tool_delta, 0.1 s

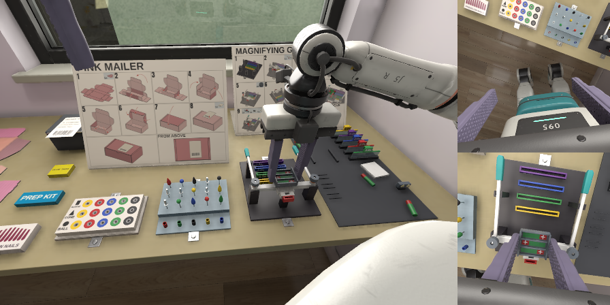R 128 333 318, 0 100 0, 100 0 9, 49. L -151 28 96, 0 100 0, 84 0 55, 128. Base. Head -33 40. Camera 414, 0 64 77, 100 0 0

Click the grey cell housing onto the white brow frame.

R500500502500500500490 E500500
